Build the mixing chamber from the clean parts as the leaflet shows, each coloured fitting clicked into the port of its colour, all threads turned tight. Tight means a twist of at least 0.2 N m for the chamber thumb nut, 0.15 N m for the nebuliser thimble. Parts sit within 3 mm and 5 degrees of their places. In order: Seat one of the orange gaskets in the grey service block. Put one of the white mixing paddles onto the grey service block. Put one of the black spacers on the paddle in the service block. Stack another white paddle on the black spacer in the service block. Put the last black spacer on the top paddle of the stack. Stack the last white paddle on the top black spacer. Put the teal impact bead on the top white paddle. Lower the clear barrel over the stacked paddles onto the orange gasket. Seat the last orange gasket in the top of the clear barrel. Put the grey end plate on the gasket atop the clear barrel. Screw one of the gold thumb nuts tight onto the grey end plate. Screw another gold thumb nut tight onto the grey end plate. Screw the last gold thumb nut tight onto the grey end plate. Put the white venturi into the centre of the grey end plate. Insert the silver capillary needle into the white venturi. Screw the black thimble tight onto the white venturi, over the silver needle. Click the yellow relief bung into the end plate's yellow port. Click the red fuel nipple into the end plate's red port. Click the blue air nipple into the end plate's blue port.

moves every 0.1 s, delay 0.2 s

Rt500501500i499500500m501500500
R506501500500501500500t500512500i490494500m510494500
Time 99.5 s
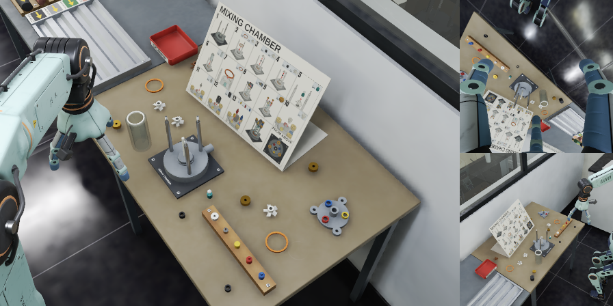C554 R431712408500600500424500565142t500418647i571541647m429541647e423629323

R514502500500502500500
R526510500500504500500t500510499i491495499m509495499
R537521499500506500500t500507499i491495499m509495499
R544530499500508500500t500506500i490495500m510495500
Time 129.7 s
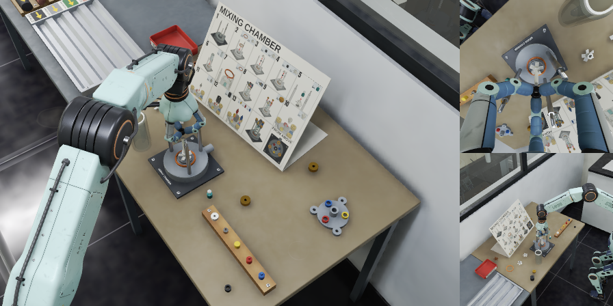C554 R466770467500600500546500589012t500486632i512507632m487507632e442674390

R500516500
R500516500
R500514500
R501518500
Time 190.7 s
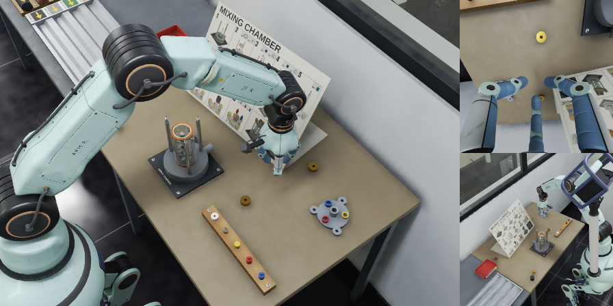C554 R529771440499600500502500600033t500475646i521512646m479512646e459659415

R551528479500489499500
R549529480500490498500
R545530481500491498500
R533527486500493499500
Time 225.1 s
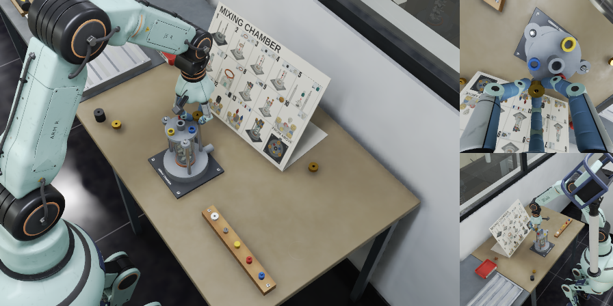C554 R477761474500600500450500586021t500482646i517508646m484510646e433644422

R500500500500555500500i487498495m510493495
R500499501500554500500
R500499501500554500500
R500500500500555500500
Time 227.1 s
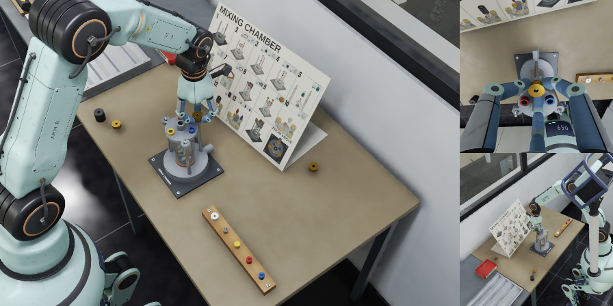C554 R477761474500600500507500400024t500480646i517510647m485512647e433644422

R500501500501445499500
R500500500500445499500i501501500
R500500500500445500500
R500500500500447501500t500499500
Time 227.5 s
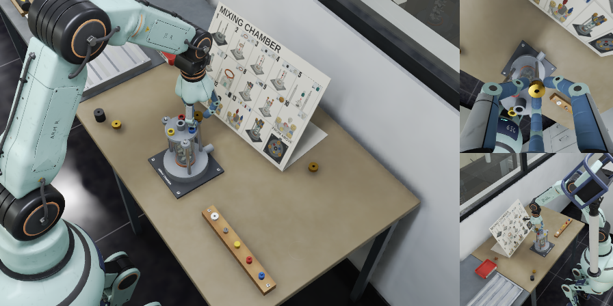C554 R477762474500600500576500435028t500478646i519511647m481511646e433644422

R500500500500447500500
R500500500500446500500
R500500500500445500500t500499500
R501500500500445500500
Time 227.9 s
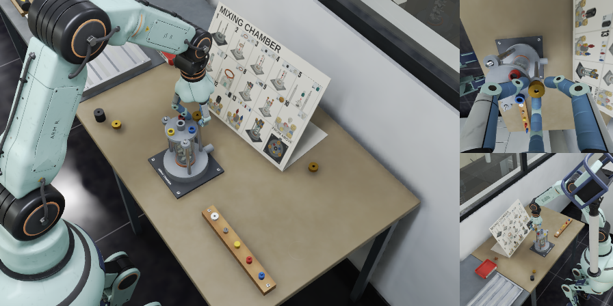C554 R477762474500600500599500510030t500478646i520512647m480511646e433644422

R500500500500447500500
R500500500500447501500
R500500500500445501500
R500500500500447500500
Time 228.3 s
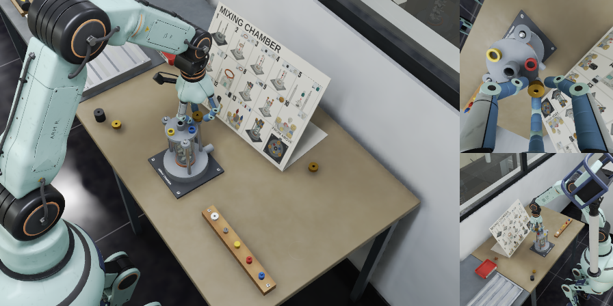C554 R477762474500600500560500580030t500477646i520512647m480511646e433644422

R500500500500446500500
R500500500500446500500
R500500500500446500500
R500500500500445500500
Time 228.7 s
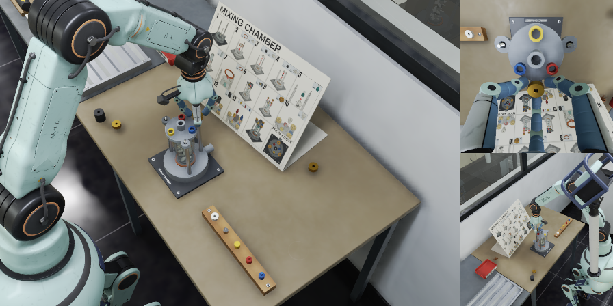C554 R477761474500600500483500599030t500477646i520512647m480511646e433644422

R500500500500447500500
R500500500500446500500
R500500499500447500500
R500501498500447500500
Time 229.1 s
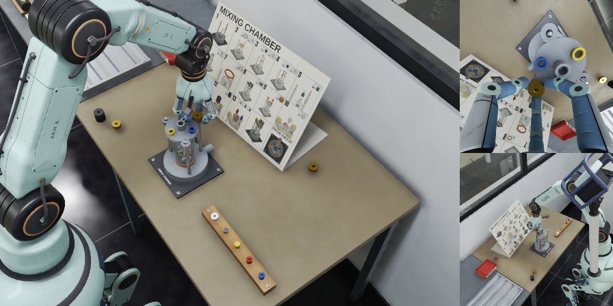C554 R477761474500600500416500553030t500477646i517514646m480511646e433644422

R500502498501449500500t500504500i505497501m504498500
R500501500501471500500
R500500500500494499500t500504500m504497500
Rt500504500m504497500
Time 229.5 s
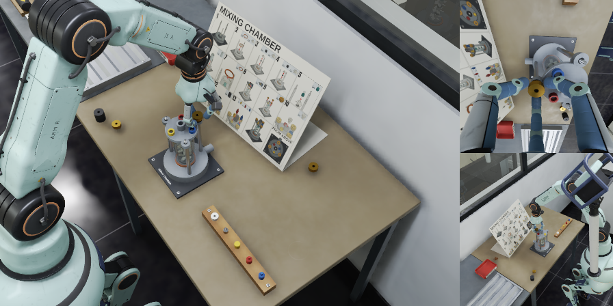C554 R477762474500600500401500483027t500479646i519511646m482511647e433644422

Rt500501500i498499500m503498499
Rt500504498i494497497m506496496
Rt500503498i495498498m505497497
R500500500500504500500t500505498i495497498m506496497
R500500500500524500500t500505498i495497498m507496497
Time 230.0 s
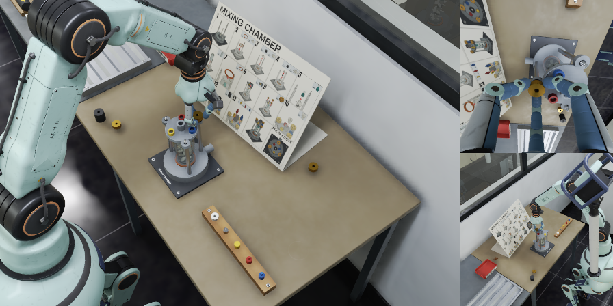C554 R477761474501600500402500483023t500481646i518510646m484509646e433644422

R500500500500544500500t500506498i493497498m508495497
R500500500500554500500t500507497i492497497m508494496
R500500499500554500500t500508497i491496497m509493496
R499500500500555500500t500508497i488502496m510491494
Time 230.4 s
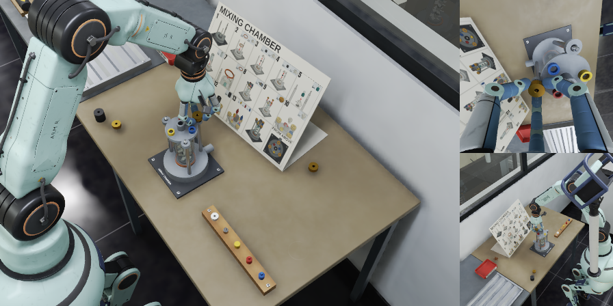C554 R477762474501600500404501527022t500481646i518508646m485510646e433644422

R499501500500556500500i488503496m511489493
R499500500500555499500i488501496
R499500500500555499500t500508496m512493494
R500500501500555500500i490499496
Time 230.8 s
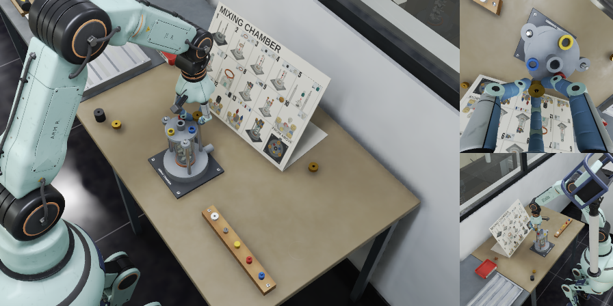C554 R477762474500600500455500589021t500482646i517508646m484508647e433644422

R500500501500555500500
R500500501500556500500
R500500500500555500500
R500500500500555500500
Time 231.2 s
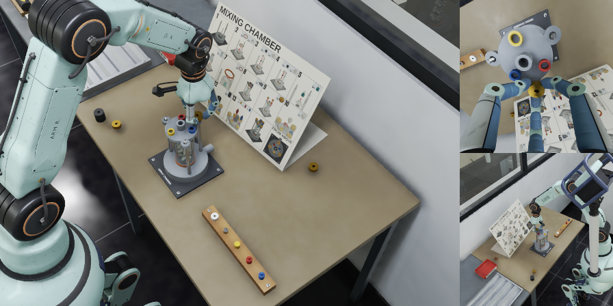C554 R477762474500600500536500593021t500482646i517508646m483508647e433644422

R500499500500555500500
R500500500500555500500
R500500500500551500500
R500499500500533500500
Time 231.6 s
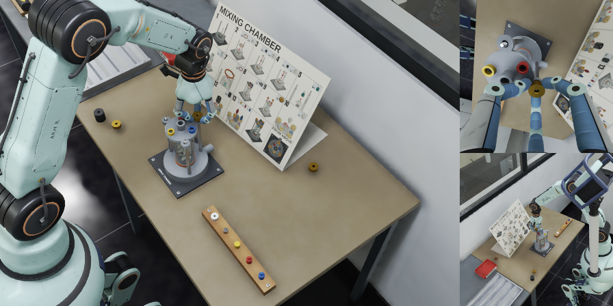C554 R477762474500600500593500536021t500482646i517508646m483509647e433644422

Rt500506498i491501497m511493494
Rt500505498i492502498m509493495
Rt500506498i490502497m510492494
R501500500500503500500t500509496i486500495m515489491
